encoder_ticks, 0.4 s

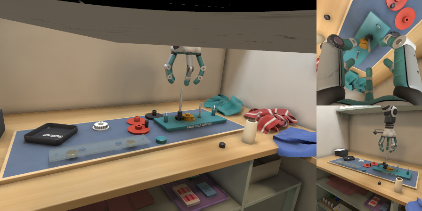R joints -3 49 82 0 48 -2, 684 35 187, 0 0 -100, 100 9 0, 77, tips 0 -46 146, 44 -14 146, 27 37 146, -28 37 147, -44 -14 147. Torso joints 861. Camera -28 181 289, 96 -8 -27, -7 -100 5
2013,2610,2981,2051,2599,2020,77,0,-46,146,44,-14,146,27,37,146,-28,37,147,-44,-14,147,861

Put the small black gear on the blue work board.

2013,2683,2959,2051,2549,2021,52,0,-33,146,31,-10,146,19,26,146,-19,27,147,-30,-10,147,861
